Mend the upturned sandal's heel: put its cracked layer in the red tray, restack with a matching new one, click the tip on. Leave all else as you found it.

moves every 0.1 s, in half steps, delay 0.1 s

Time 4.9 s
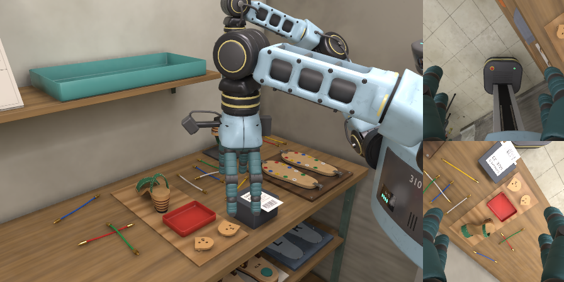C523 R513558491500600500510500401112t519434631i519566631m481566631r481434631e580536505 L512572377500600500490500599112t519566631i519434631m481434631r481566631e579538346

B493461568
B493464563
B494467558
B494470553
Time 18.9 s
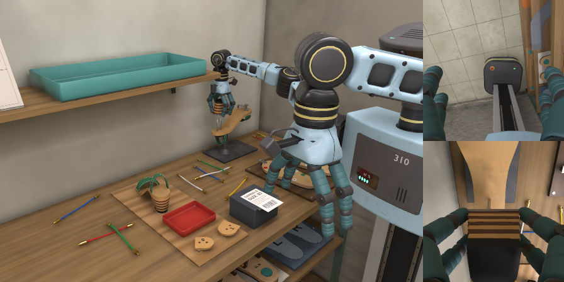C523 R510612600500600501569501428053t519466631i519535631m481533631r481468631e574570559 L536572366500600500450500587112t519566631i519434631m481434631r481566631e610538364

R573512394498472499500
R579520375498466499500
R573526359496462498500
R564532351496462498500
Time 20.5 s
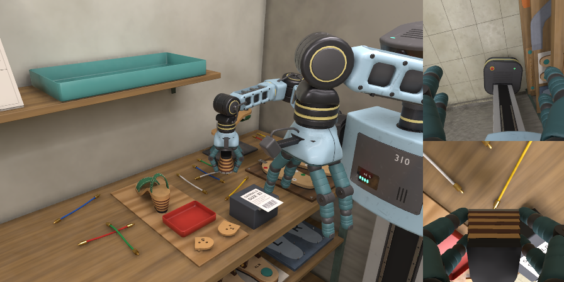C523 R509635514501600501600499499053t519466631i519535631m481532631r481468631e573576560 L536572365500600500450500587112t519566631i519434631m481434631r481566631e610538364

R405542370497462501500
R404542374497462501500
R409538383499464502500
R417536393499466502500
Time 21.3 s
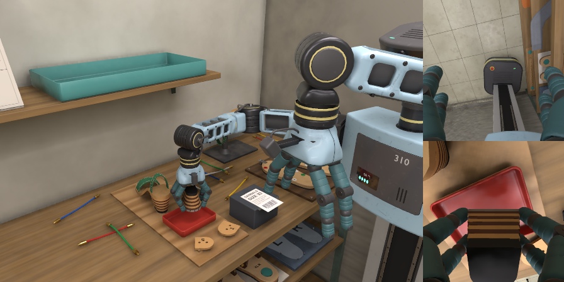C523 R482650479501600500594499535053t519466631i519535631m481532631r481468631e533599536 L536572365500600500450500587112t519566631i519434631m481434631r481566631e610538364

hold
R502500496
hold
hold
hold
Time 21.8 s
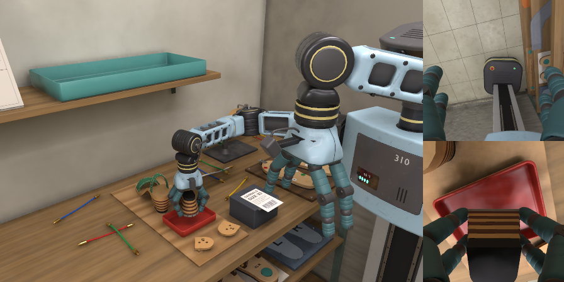C523 R481651478500600500593500536053t519466631i519535631m481532631r481468631e533600535 L536572365500600500450500587112t519566631i519434631m481434631r481566631e610538364

hold
hold
R501496498
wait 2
R503498499
hold
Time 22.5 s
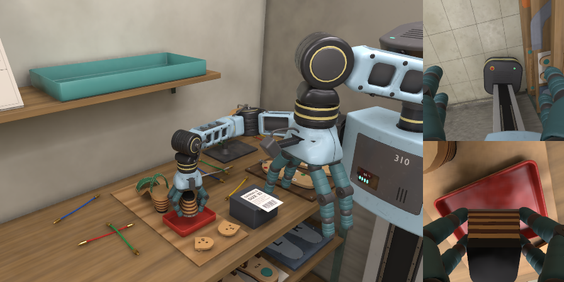C523 R481651478500600500593500536053t519466631i519535631m481532631r481468631e533600535 L536572365500600500450500587112t519566631i519434631m481434631r481566631e610538364

hold
R506518501
R506538501
R506550501
R504546500
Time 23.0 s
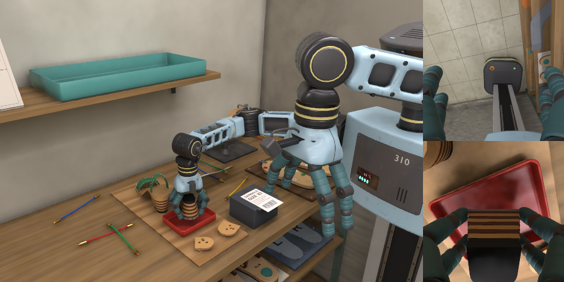C523 R481655478500600500593500536053t519466631i519535631m481532631r481468631e533600535 L536572365500600500450500587112t519566631i519434631m481434631r481566631e610538364

R504530500
Rt500507499i500488498m500489498r500511498
Rt500502500i500496500m500496500r500504500
Rt500499500i500501500m500501500r500499500
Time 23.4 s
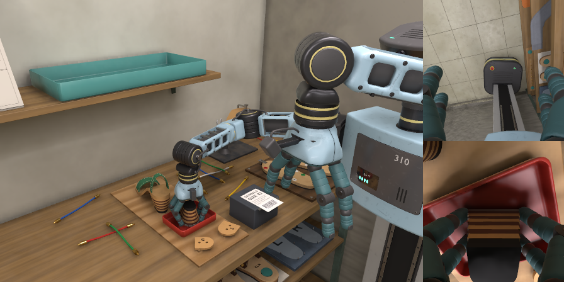C523 R482660478500600500593500536053t519465631i519535631m481533631r481467631e533602535 L536572365500600500450500587112t519566631i519434631m481434631r481566631e610538364

Rt500497500i500503500m500503500r500497500
Rt500496500i500504500m500504500r500496500
Rt500497500
Rt500499500i500503500m500503500
Rr500498500
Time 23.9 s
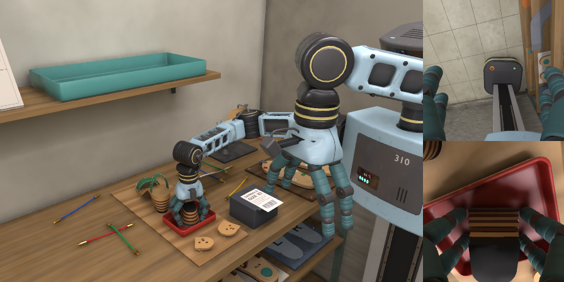C523 R482660478500600500593500536061t519462631i519539631m481537631r481463631e533602535 L536572365500600500450500587112t519566631i519434631m481434631r481566631e610538364

Ri500502500
Ri500502500
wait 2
Rt500505500i500495500m500495500r500505500
hold
Rt500505500
Rt500505500i500495500m500495500r500505500
Rt500500501i500495500m500499500r500505500
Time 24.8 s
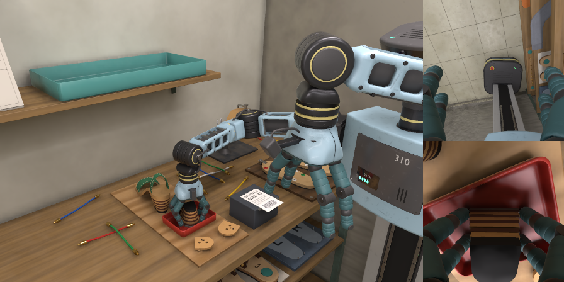C523 R482660478500600500593500536054t519466631i519537631m481534631r481467631e533602535 L536572365500600500450500587112t519566631i519434631m481434631r481566631e610538364

Ri500499500r500505500
Rt500503500i500496500m500495500
Rt500508499i500490499m500489499r500509499
Rt500512498i500484498m500483497r500515497
hold
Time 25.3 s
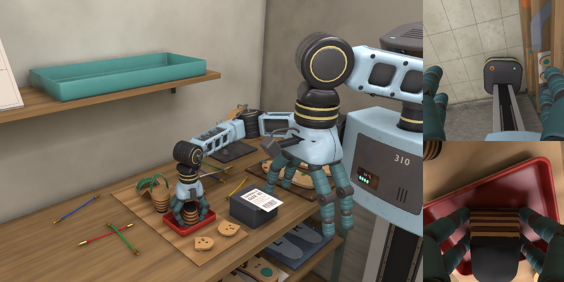C523 R482660478500600500593500536051t519468631i519535631m481532631r481469631e533602535 L536572365500600500450500587112t519566631i519434631m481434631r481566631e610538364

R502490501t500510498
R502474501i500485497
R502454501
R503436499
R511440496500506500500
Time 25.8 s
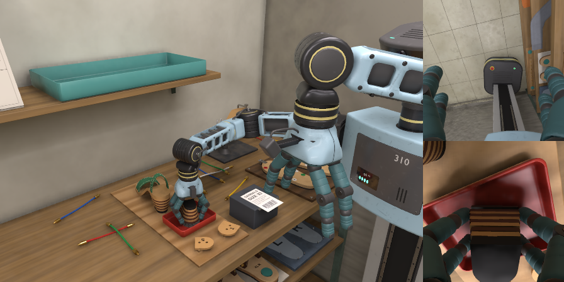C523 R482657478500600500593500536050t519468631i519535631m481532631r481470631e533601536 L536572365500600500450500587112t519566631i519434631m481434631r481566631e610538364

R522458490500516500500
R539480480501532498500e499490502
R558492471500550500500
R577496461500568500500
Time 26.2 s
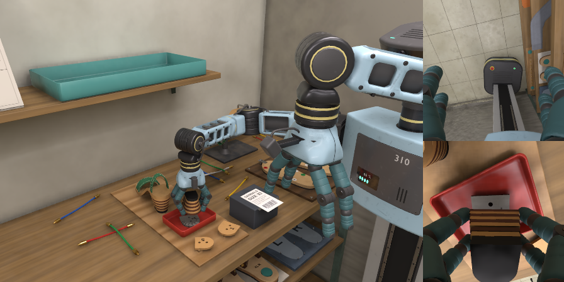C523 R485649477500600500597500526050t519468631i519535631m481532631r481470631e534599536 L536572365500600500450500587112t519566631i519434631m481434631r481566631e610538364

R591498454500580500500
R597498450501584498500
R597498452501584498500
R586500456499574497500
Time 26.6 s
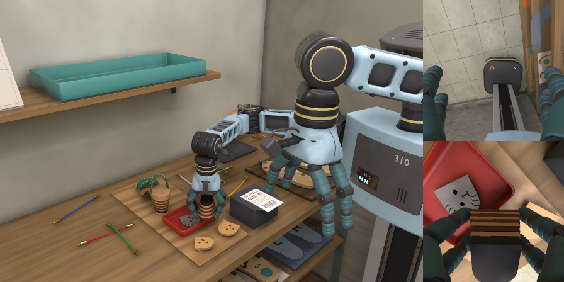C523 R497649471499600500599501489050t519468631i519535631m481532631r481470631e534599538 L536572365500600500450500587112t519566631i519434631m481434631r481566631e610538364

R569500466498560499500
R547498477498542499500
R527498488
hold
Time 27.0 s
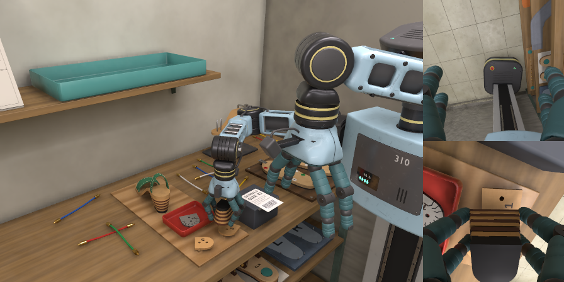C523 R509649465499600500589501454050t519468631i519535631m481532631r481470631e534600537 L536572365500600500450500587112t519566631i519434631m481434631r481566631e610538364

hold
hold
hold
R511498511500496500500
R517500522500494500500
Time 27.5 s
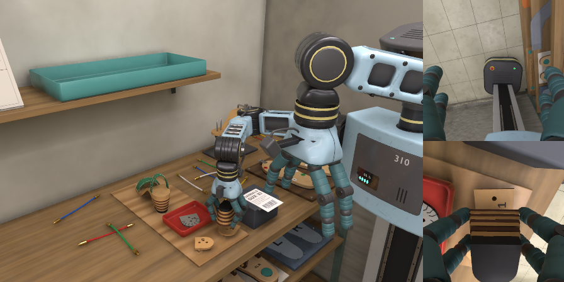C523 R510649464500600500587500450050t519468631i519535631m481532631r481470631e534600537 L536572365500600500450500587112t519566631i519434631m481434631r481566631e610538364

R517518522
R512540514
R507550505
R502550501
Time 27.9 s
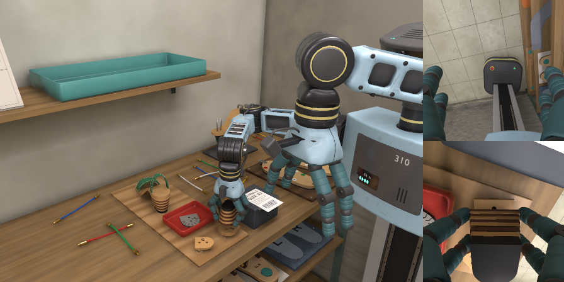C523 R512652467500600500588500452050t519468631i519535631m481532631r481470631e536599540 L536572366500600500450500587112t519566631i519434631m481434631r481566631e610538364

R503534499
R503520499
R502506496
R498502495
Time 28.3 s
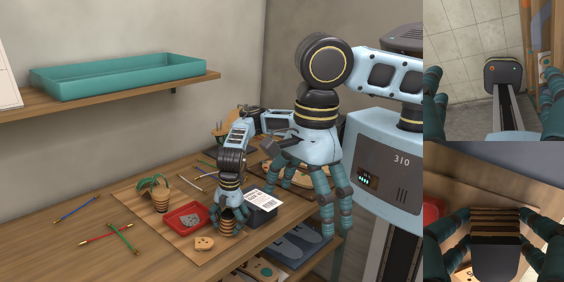C523 R512658467500600500588500452050t519468631i519534631m481532631r481470631e537600540 L536572365500600500450500587112t519566631i519434631m481434631r481566631e610538364

R495502491
R493502491
R494500493
R497498497
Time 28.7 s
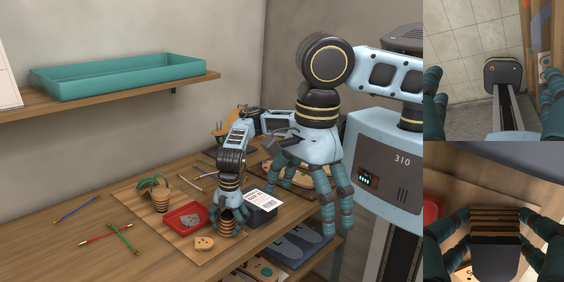C523 R511659466500600500588500452050t519468631i519534631m481532631r481470631e536601539 L536572365500600500450500587112t519566631i519434631m481434631r481566631e610538364

hold
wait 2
R503496499
R503494499
R504494502
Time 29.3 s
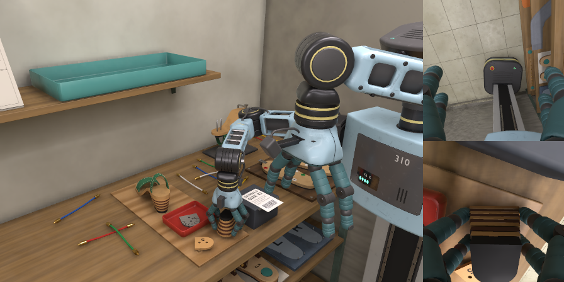C523 R511658466500600500588500452050t519468631i519535631m481532631r481470631e536601538 L536572365500600500450500587112t519566631i519434631m481434631r481566631e610538364

hold
hold
R504500502
hold
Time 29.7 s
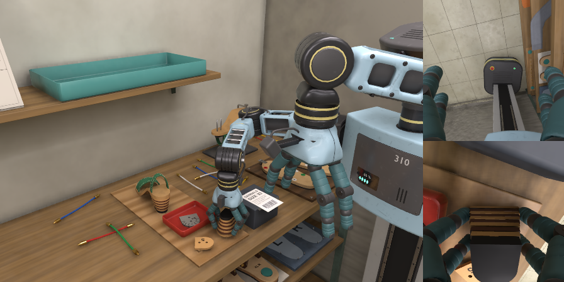C523 R511658466500600500588500452050t519468631i519534631m481532631r481470631e536601539 L536572365500600500450500587112t519566631i519434631m481434631r481566631e610538364

R503502499
hold
R503500499
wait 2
Rt500505499i500492499m500493499r500507499
Rt501500500i500501500m500501500r500501500
Rt500498500i500502500m500502500r500498500
